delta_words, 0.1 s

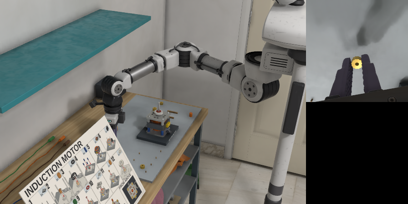R -137 863 1364, -1 100 -1, 16 1 99, 16. Base. Camera 1733, 1 46 89, 100 -2 0

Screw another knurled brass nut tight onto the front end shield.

R right 26 up 23 away 7 ccw 14 close 7 B500500500
